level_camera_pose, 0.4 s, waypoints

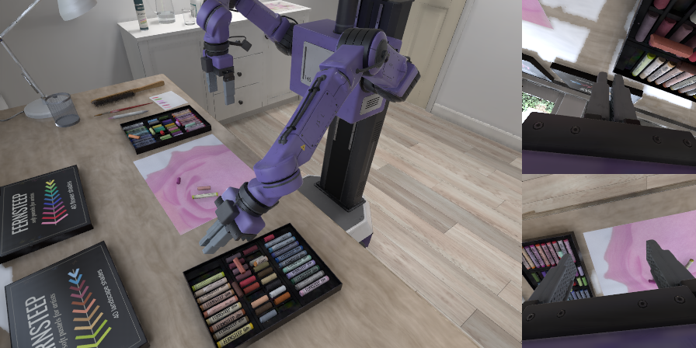R -121 406 874, 0 100 0, 57 0 -82, 94. L -105 509 390, -65 73 -20, 48 20 -85, 8. Camera 581, 0 64 77, 100 0 0
R470601468500600500557500418094 L474627348435573480548520415008

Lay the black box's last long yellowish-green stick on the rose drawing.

L475630343434573479550521416009
